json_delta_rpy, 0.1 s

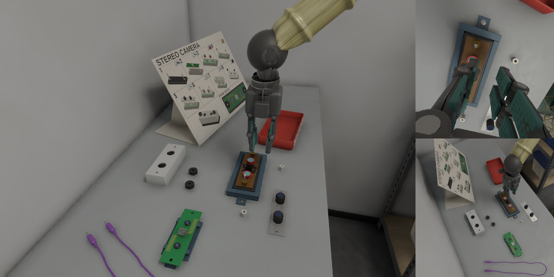R 768 -152 102, 0 1 -100, -99 -17 0, 28. Camera 610 433 498, 40 -74 -54, -89 -45 -5

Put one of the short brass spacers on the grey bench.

{"arm": {"position": {"x": 8.6, "y": -11.1, "z": -3.0}}}
